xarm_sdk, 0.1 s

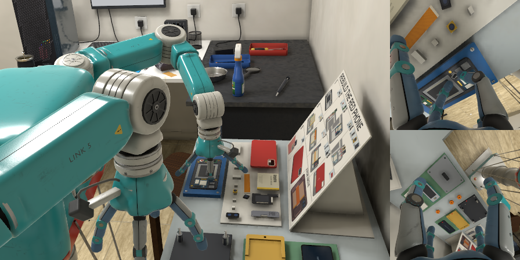R 316 -329 285, 0 0 -100, 0 100 0, 126, tips 0 -73 123, 72 0 123, 0 72 123, -72 0 123. L 398 233 32, 0 0 -100, 1 -100 0, 15, tips 0 14 123, 96 0 108, 0 -14 123, -92 0 112. Base. Camera 410 -782 687, -4 89 -45, 100 2 -5
right.set_servo_cartesian([315.6, -328.9, 285.4, -180.0, -0.1, -179.9])
right.set_gripper_position(850)
right.move_thumb(0.0, -72.6, 123.2)
right.move_index(72.4, 0.0, 123.3)
right.move_middle(0.0, 72.4, 123.3)
right.move_ring(-72.4, 0.0, 123.3)
left.set_servo_cartesian([397.6, 233.3, 31.7, -179.8, 0.1, 0.4])
left.set_gripper_position(101)
left.move_thumb(0.0, 14.2, 123.4)
left.move_index(96.4, 0.0, 108.3)
left.move_middle(0.0, -14.2, 123.2)
left.move_ring(-92.3, 0.0, 112.0)
base.move(0.0, 0.0, 0.0)

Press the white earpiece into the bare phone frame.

right.set_servo_cartesian([315.5, -329.0, 285.4, -180.0, -0.1, -179.9])
left.set_servo_cartesian([398.3, 232.3, 26.4, -179.8, 0.0, 0.3])
left.set_gripper_position(105)
left.move_thumb(0.0, 14.1, 123.4)
left.move_index(96.3, 0.0, 108.4)
left.move_middle(0.0, -13.9, 122.7)
left.move_ring(-96.2, 0.0, 108.1)
